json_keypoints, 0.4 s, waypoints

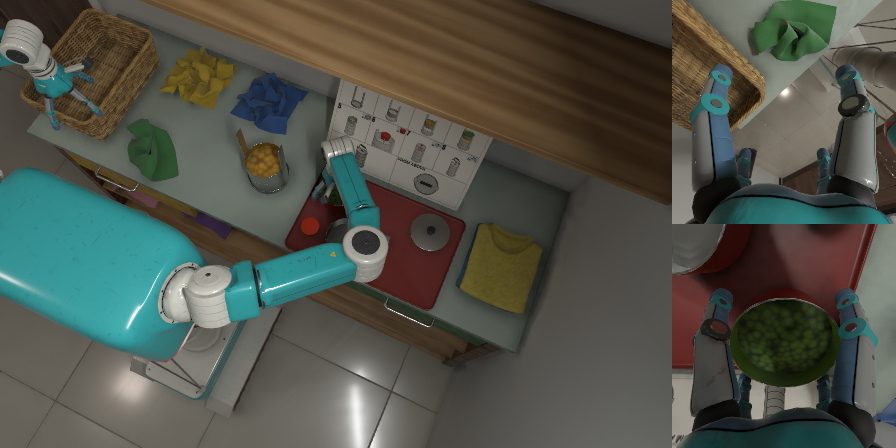R 483 -352 45, 0 -1 -100, 71 70 -1, 126, tips 0 -73 124, 73 0 123, 0 73 123, -72 0 123. L 339 298 275, -1 0 -100, 0 -100 0, 126, tips 0 73 123, 73 0 123, 0 -73 123, -73 0 123. Base. Camera -44 -583 1330, 31 14 -94, 40 -92 0
{"right": {"points": [482.7, -350.8, 164.8, 430.5, -403.2, 45.4, 534.8, -300.8, 44.3], "thumb": [0.0, -72.6, 123.5], "index": [72.5, 0.0, 123.3], "middle": [0.0, 72.6, 123.4], "ring": [-72.5, 0.0, 123.4]}, "left": {"points": [339.3, 298.6, 394.9, 338.9, 225.2, 275.2, 338.4, 371.3, 274.7], "thumb": [0.0, 72.7, 123.1], "index": [72.8, 0.0, 123.1], "middle": [0.0, -72.8, 123.1], "ring": [-72.8, 0.0, 123.1]}, "base": [0.0, 0.0, 0.000]}

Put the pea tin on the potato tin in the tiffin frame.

{"right": {"points": [482.4, -352.3, 162.1, 435.1, -399.6, 41.7, 531.6, -305.0, 42.5], "thumb": [0.0, -64.5, 123.6], "index": [63.2, 0.0, 123.5], "middle": [0.0, 63.2, 123.5], "ring": [-63.4, 0.0, 123.7]}, "left": {"points": [338.7, 298.3, 394.8, 339.1, 225.2, 274.9, 338.5, 371.3, 274.8]}, "base": [0.1, 0.0, 0.001]}
